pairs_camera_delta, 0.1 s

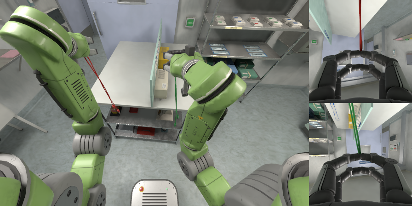R 77 -166 425, -14 -55 82, -99 11 -9, 0, tips 19 -6 132, 18 6 132, -18 5 132, -18 -5 132. L -272 -203 442, -25 -35 90, -96 23 -18, 0, tips 18 6 131, 18 -6 132, -18 -5 132, -18 5 132. Base. Head 0 52. Camera 807, 0 -61 -79

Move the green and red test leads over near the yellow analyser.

R: position x=-1 y=+0 z=+0 rotation rx=+0.0 ry=+0.1 rz=+0.0 grip=+1 thumb thumb_x=+0 thumb_y=+13 thumb_z=-10 index index_x=+0 index_y=-21 index_z=-15 middle middle_x=+0 middle_y=-22 middle_z=-16 ring ring_x=+0 ring_y=+22 ring_z=-16 | L: position x=-1 y=+0 z=+0 rotation rx=+0.0 ry=+0.1 rz=-0.1 thumb thumb_x=+0 thumb_y=-13 thumb_z=-10 index index_x=+0 index_y=+20 index_z=-16 middle middle_x=+0 middle_y=+22 middle_z=-16 ring ring_x=+0 ring_y=-21 ring_z=-16 | base forward=-2 left=-35 turn_left=+1.5
